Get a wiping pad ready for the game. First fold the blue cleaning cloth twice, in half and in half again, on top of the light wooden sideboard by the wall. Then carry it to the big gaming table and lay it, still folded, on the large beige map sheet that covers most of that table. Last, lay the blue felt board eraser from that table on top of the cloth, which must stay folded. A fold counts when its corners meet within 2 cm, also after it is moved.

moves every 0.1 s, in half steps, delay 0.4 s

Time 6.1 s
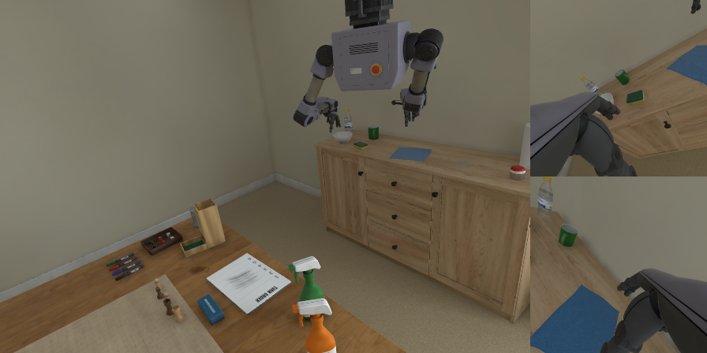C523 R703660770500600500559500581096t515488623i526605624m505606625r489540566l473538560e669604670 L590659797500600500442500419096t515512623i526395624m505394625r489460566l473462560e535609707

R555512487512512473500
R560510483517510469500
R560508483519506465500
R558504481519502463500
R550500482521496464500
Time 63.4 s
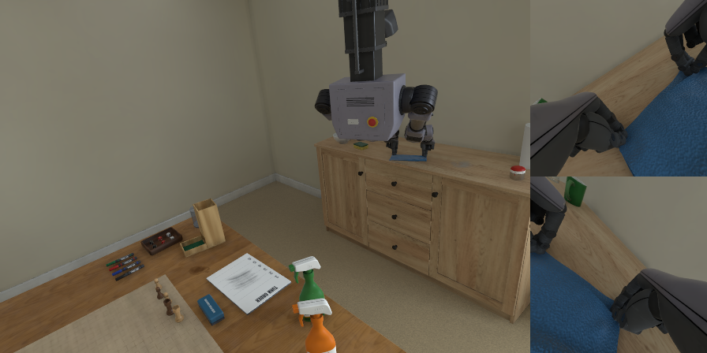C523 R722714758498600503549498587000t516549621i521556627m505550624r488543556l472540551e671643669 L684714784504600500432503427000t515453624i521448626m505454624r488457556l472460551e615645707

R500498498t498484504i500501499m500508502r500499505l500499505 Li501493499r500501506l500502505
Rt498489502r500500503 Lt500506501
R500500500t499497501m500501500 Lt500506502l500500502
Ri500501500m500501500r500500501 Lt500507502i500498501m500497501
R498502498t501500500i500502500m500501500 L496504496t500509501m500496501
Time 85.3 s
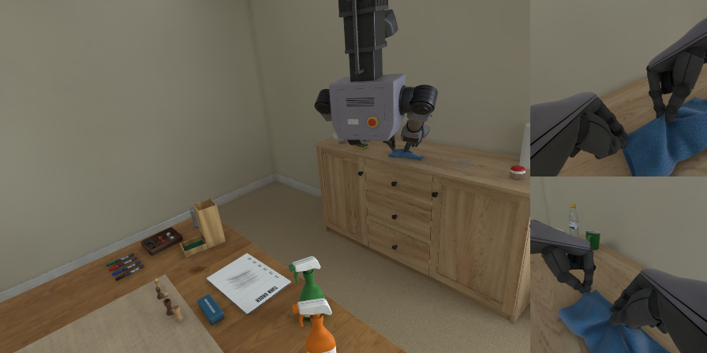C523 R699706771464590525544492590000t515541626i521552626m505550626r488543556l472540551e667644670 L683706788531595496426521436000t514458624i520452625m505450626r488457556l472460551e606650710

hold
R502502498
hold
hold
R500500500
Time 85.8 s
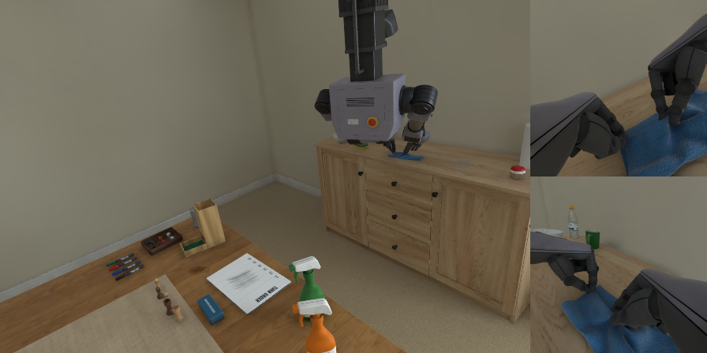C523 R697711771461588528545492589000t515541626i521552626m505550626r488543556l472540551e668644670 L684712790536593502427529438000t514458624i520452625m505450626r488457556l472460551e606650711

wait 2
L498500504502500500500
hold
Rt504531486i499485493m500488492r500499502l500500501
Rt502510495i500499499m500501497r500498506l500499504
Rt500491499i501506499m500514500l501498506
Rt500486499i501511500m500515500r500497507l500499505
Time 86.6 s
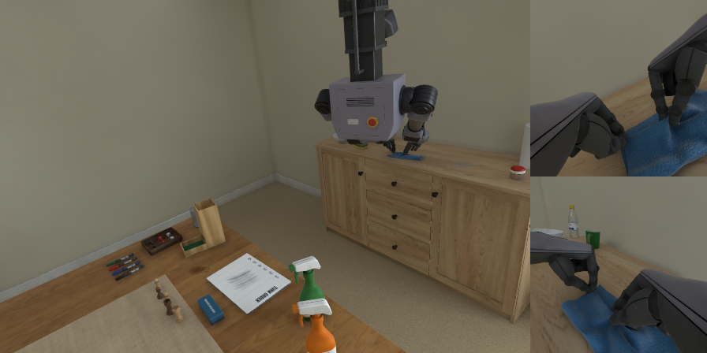C523 R697711771461588528545492589000t515541626i521552626m505550626r488543556l472540551e668643670 L684712790536593502427530438000t514458624i520452625m505450626r488457556l472460551e606650711

Rt500484499i501515499m500515500r500499505l500499505
Rt500491499i501509499m500505499r500499504
Rt500498500i500503499m500501500
Rt500499501r500500501
R504488496t500498500i500502500m500502500
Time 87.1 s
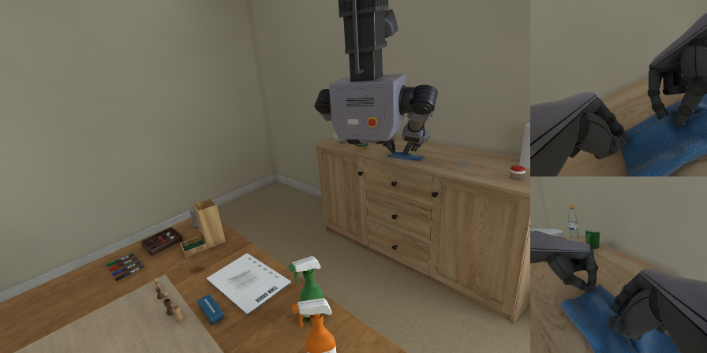C523 R697711771461588528545492589014t515533625i522560626m505563626r489540563l473538557e668643670 L684712790536593502427530438000t513458624i520452625m505451626r488457556l472460551e605650711

R513472491t500499500i500501500m500501500
R524466480t500498500i500502500m500503500
R535470471498502500500
R545474460496504498500
R554476450496504498500t500499500
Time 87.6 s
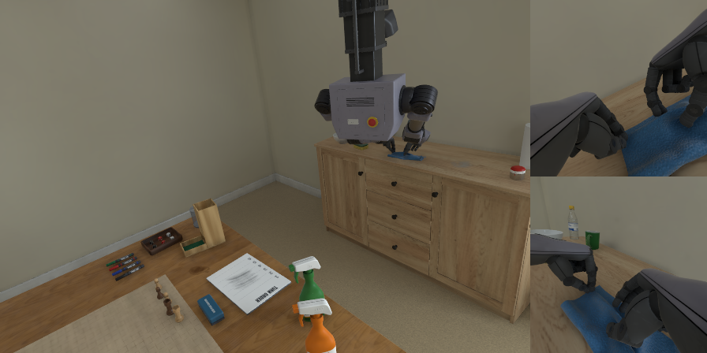C523 R698709771461588528545492589026t515526624i522568625m505567625r489540566l473538559e668644669 L684712790536593503427530438000t513458624i520452625m505451626r488457556l472460551e605650711

R559478447496502498500
R561476445496502496500
R561476445494504498500
R556478448494504498500
R550482456496504498500
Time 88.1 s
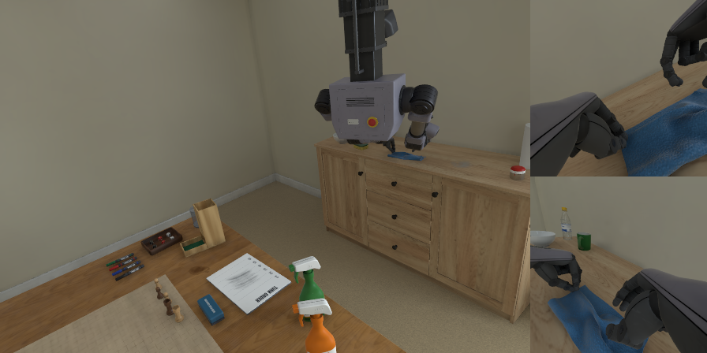C523 R709702760463589527547493588030t515525624i522569625m505569625r489540566l473538559e668651662 L684712790536593502427530438000t513458624i520452625m505451626r488457556l472460551e605650711

R537486467
R522492480
R507498493498500500500
R500500500
hold
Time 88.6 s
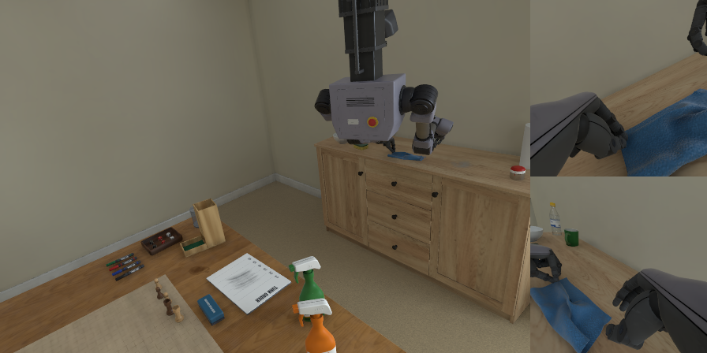C523 R724696747466591525550495587030t515525624i522569625m505569625r489540566l473538559e675656654 L684712790536593502427530438000t513458624i520452625m505451626r488457556l472460551e605650711

R500500502t500499500i500502500m500501500
R493512515498502496500
R481526533497502490500
R472538548495502488500t500497500i500502500m500502500
R469542556493504485500t500498500i500501500m500501500
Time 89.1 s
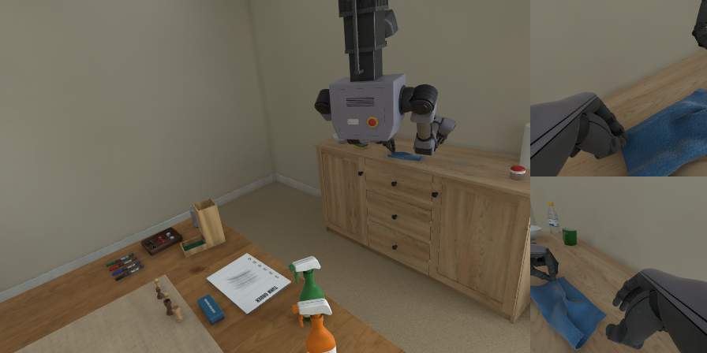C523 R726696745466591524550496587030t515525624i522569625m505570625r489540566l473538559e677656652 L684712790536593503427530438000t513458624i520452625m505451626r488457556l472460551e605650711

R474540548493504485500t500497500i500502500m500502500
R477536536495502488500
R482532521497502492500
R487528511497500494500m500501500
R492524503498500496500
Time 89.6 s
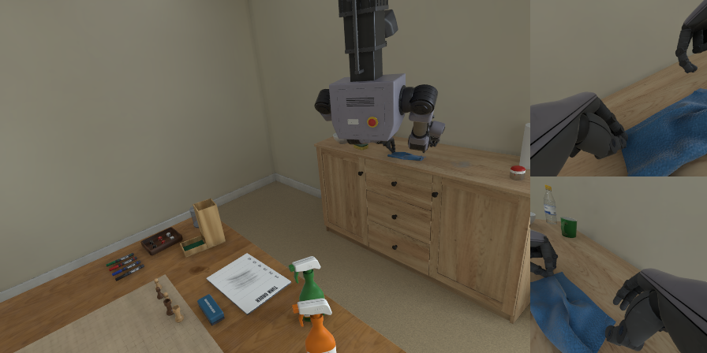C523 R720704756476595521551495586035t515522624i523572625m505572625r489540566l473538559e672652660 L684712790536593503427530438000t513458624i520452625m505451626r488457556l472460551e605650711

R494526500498500496500
R496518498
hold
hold
Rt500501500m500499500
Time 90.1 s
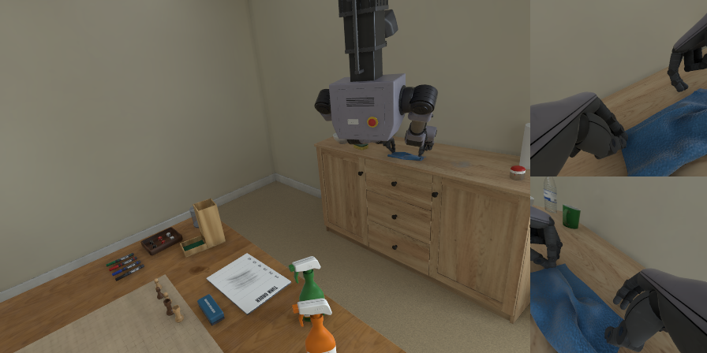C523 R717712760482597518552494585038t515521624i523573625m505573625r489540566l473538559e670648665 L684712790536593503427530438000t513458624i520452625m505451626r488457556l472460551e605650711

R498502498502500498500
R496502496504500496500t501507499i500498500m500497499r500500499l500500499
R495502494504500496500t500502500i500499500m500498500r500501500l500499500
R495502494504500498500t500504500i500496500m500495500r500500501
R497500494504500498500t500502500i500496500r500500501l500500501
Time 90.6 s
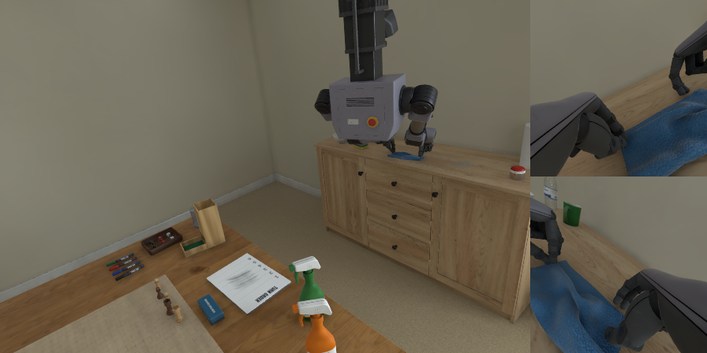C523 R716714760483597518552494585037t515521624i523573625m505573625r489540566l473538559e670648665 L684712790536593503427530438000t513458624i520452625m505451626r488457556l472460551e605650711

R497500494504500498500t500503500m500495500
R497502494504500496500i500496500m500495500
R497502494t500502500i500496500m500495500
R495502494502500498500t500502500i500496500m500495500
R495502494502500498500t500503501i500496500m500495500
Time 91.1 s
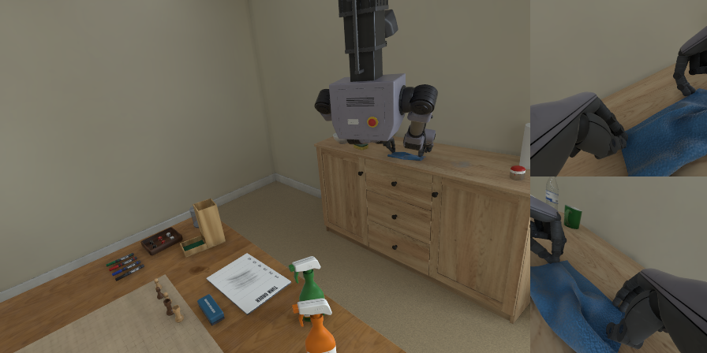C523 R716714758486597521551489585027t515526624i522569625m505568625r489540567l473537560e667651662 L684712790536593503427530438000t513458624i520452625m505451626r488457556l472460551e605650711

R497504494i500496500m500495500
R496502496t499502501i500496500m500496500
R497504494502500500500t499503500i500496500m500495500
R495504494t499504500i500496500m500495500
Rt500504500i500496500m500495500
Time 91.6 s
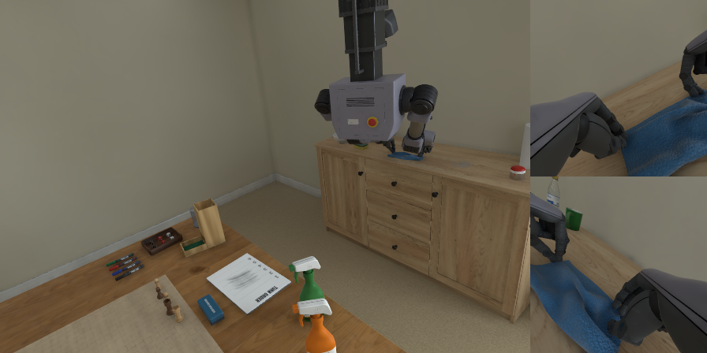C523 R715714757488596524551486585015t516532624i522563625m505560625r489540567l473538560e664654660 L684712790536593503427530438000t513458624i520452625m505451626r488457556l472460551e605650711

Ri500496500m500494499
R500500500t500503500i500496500m500494499
Rt500504500i500495500m500494499
Ri500495500m500495500
Rt500505500i500495500m500499500
